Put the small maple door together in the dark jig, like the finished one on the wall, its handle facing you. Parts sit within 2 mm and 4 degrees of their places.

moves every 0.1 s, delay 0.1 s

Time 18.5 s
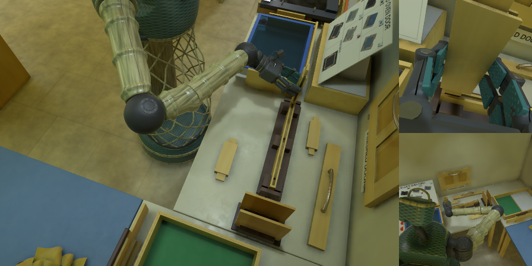C558 R592707433587538468465500406055e459663367

R501502500
R502504498
R502506497
R501510498
R501512500
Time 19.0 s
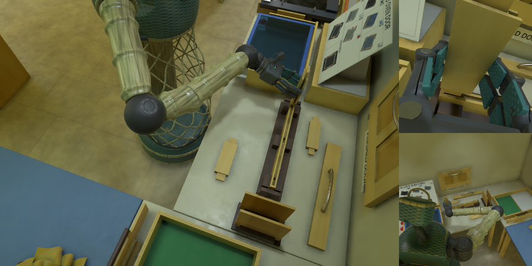C558 R592710432586538468465499406055e459664368

R501510500
R500506500
hold
hold
R500500501
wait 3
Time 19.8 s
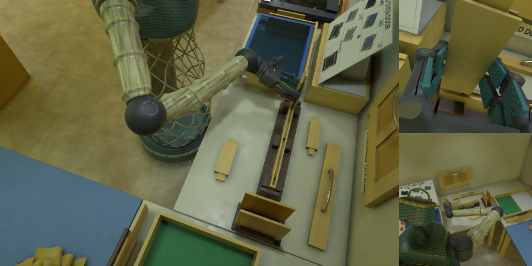C558 R592713432587538468465499406055e459666368

R500502500
R500504500
R500507501
R500509501
R500508501
R500506500
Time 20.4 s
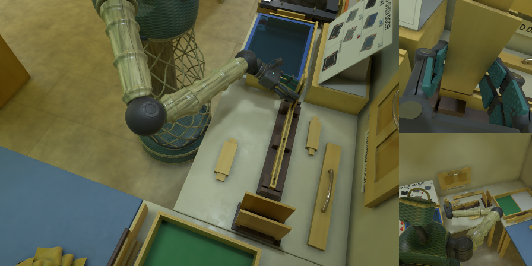C558 R592716432587538468465499406055e459669369

R499504500500500500500
hold
hold
hold
R501504500500500501524
